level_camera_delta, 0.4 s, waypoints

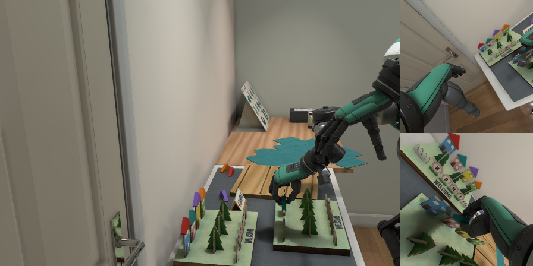R 231 510 1113, -2 94 35, -98 -9 18, 8, tips 15 34 124, 24 57 125, 6 58 125, -10 42 56, -22 42 51. L 297 261 777, 1 100 -1, 98 -1 -19, 96, tips 15 12 123, 21 -106 124, 4 -106 125, -13 -107 122, -28 -104 102. Base. Camera 621, -1 25 97, 100 4 0

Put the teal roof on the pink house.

R501505499500500502492t503517495i498492497m499494498r500500501l500500500 L500500500 B500500500
